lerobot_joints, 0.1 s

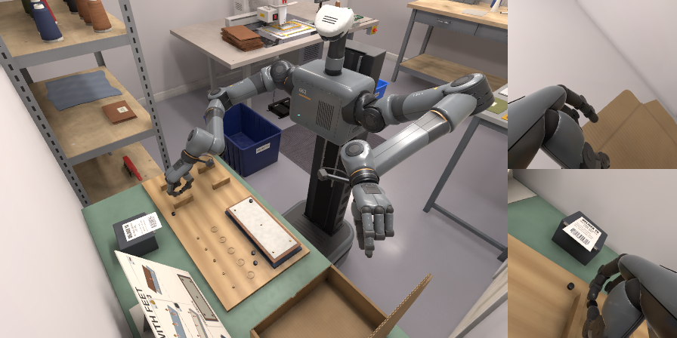R joints 52 48 -55 98 33 -77 69, 678 -161 77, 3 -1 -100, 98 -20 3, 1, tips 16 32 107, 25 56 110, 6 44 64, -13 41 57. L joints -1 128 -10 122 28 -67 116, 578 495 343, 47 51 -72, -49 -53 -70, 29, tips 17 -15 124, 26 -78 125, 6 -44 75, -13 -40 67. Torso joints 633. Base. Camera 997 610 884, -50 -56 -66, -74 67 -1
{"right_j1.pos": 52.2, "right_j2.pos": 47.7, "right_j3.pos": -54.7, "right_j4.pos": 97.6, "right_j5.pos": 33.1, "right_j6.pos": -76.6, "right_j7.pos": 69.5, "right_grip.pos": 1, "right_thumb_x.pos": 16.4, "right_thumb_y.pos": 32.3, "right_thumb_z.pos": 107.3, "right_index_x.pos": 24.7, "right_index_y.pos": 55.9, "right_index_z.pos": 109.6, "right_middle_x.pos": 5.6, "right_middle_y.pos": 44.4, "right_middle_z.pos": 64.3, "right_ring_x.pos": -13.4, "right_ring_y.pos": 41.3, "right_ring_z.pos": 57.1, "left_j1.pos": -1.2, "left_j2.pos": 128.4, "left_j3.pos": -10.0, "left_j4.pos": 122.3, "left_j5.pos": 28.1, "left_j6.pos": -67.1, "left_j7.pos": 116.2, "left_grip.pos": 30, "left_thumb_x.pos": 16.5, "left_thumb_y.pos": -15.1, "left_thumb_z.pos": 123.7, "left_index_x.pos": 26.3, "left_index_y.pos": -77.8, "left_index_z.pos": 125.3, "left_middle_x.pos": 5.6, "left_middle_y.pos": -43.6, "left_middle_z.pos": 75.2, "left_ring_x.pos": -13.1, "left_ring_y.pos": -40.1, "left_ring_z.pos": 66.8, "t1.pos": 632.9, "forward.pos": 0.0, "left.pos": 0.0, "turn_left.pos": 0.0}

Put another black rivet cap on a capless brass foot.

{"right_j1.pos": 51.8, "right_j2.pos": 45.2, "right_j3.pos": -55.9, "right_j4.pos": 102.6, "right_j5.pos": 30.8, "right_j6.pos": -80.4, "right_j7.pos": 72.0, "right_grip.pos": 0, "right_thumb_x.pos": 19.1, "right_thumb_y.pos": 43.8, "right_thumb_z.pos": 102.6, "right_index_x.pos": 23.8, "right_index_y.pos": 44.1, "right_index_z.pos": 102.5, "right_middle_x.pos": 5.6, "right_middle_y.pos": 45.1, "right_middle_z.pos": 63.2, "right_ring_x.pos": -13.2, "right_ring_y.pos": 41.1, "right_ring_z.pos": 57.3, "left_j1.pos": -1.2, "left_j2.pos": 128.4, "left_j3.pos": -10.0, "left_j4.pos": 122.4, "left_j5.pos": 28.1, "left_j6.pos": -67.1, "left_j7.pos": 116.2, "left_grip.pos": 31, "left_thumb_x.pos": 16.6, "left_thumb_y.pos": -14.9, "left_thumb_z.pos": 123.7, "left_index_x.pos": 26.6, "left_index_y.pos": -77.8, "left_index_z.pos": 125.2, "left_middle_x.pos": 5.6, "left_middle_y.pos": -43.7, "left_middle_z.pos": 75.3, "left_ring_x.pos": -13.1, "left_ring_y.pos": -40.1, "left_ring_z.pos": 66.9, "t1.pos": 633.0, "forward.pos": 0.0, "left.pos": 0.0, "turn_left.pos": 0.0}
